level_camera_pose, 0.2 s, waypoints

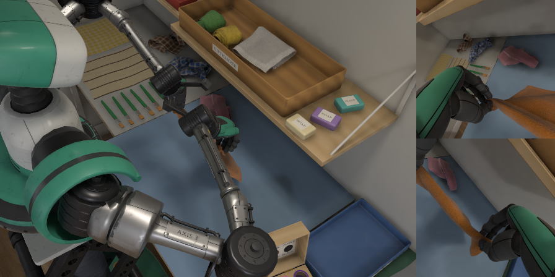R 32 838 718, 0 100 -1, 61 0 79, 2, tips 15 42 123, 21 58 125, 4 59 126, -13 53 122, -28 55 110. L -77 843 878, 0 100 0, -7 0 -100, 0, tips 16 -43 122, 20 -58 125, 4 -58 125, -12 -54 122, -27 -56 109. Base. Camera 1092, 1 75 67, 100 -1 0
R508709429500600499561500579002t500500500i500500500m500500500r500500500l500500500 L481711469500600500493500400000t500500500i500500500m500500500r500500500l500500500 B500500500

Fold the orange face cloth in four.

R499709423501600500561500579000t503511496i500492497m501495498l500501500 L471710463500600500493500400000t501491496i500507498m500502499
